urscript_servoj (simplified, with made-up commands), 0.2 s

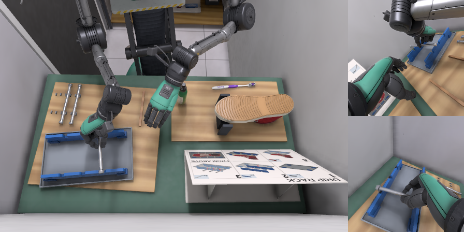R joints 23 3 -14 94 -33 -102 108, 542 -253 113, 43 0 -90, -11 -99 -5, 0, tips 15 36 124, 17 57 126, 6 45 63, -10 43 56, -22 41 51. L joints 33 24 -49 109 29 -59 21, 470 -49 145, 12 -23 -97, -77 59 -24, 75, tips 15 -2 125, 21 -92 126, 4 -92 126, -12 -92 122, -27 -90 109. Torso joints 327. Base. Camera 782 -60 911, -35 9 -93, 19 98 3
right: servoj([0.4050, 0.0539, -0.2513, 1.6462, -0.5782, -1.7721, 1.8902])
right: rq_move(254)
right: set_thumb([0.015, 0.036, 0.124])
right: set_index([0.017, 0.057, 0.126])
right: set_middle([0.006, 0.045, 0.063])
right: set_ring([-0.010, 0.043, 0.056])
right: set_little([-0.022, 0.041, 0.051])
left: servoj([0.5821, 0.4257, -0.8545, 1.9111, 0.5124, -1.0296, 0.3742])
left: rq_move(56)
left: set_thumb([0.015, -0.002, 0.125])
left: set_index([0.021, -0.092, 0.126])
left: set_middle([0.004, -0.092, 0.126])
left: set_ring([-0.012, -0.092, 0.122])
left: set_little([-0.027, -0.090, 0.109])
set_torso([0.327])
set_base([0.000, 0.000, 0.0000])

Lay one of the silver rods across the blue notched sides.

right: servoj([0.4212, 0.0435, -0.2527, 1.6215, -0.5758, -1.7561, 1.8951])
right: rq_move(255)
right: set_thumb([0.017, 0.048, 0.121])
right: set_index([0.018, 0.045, 0.122])
right: set_middle([0.006, 0.044, 0.064])
right: set_ring([-0.010, 0.043, 0.057])
left: servoj([0.5819, 0.4260, -0.8544, 1.9121, 0.5124, -1.0297, 0.3745])
left: set_index([0.021, -0.091, 0.126])
left: set_little([-0.028, -0.093, 0.108])
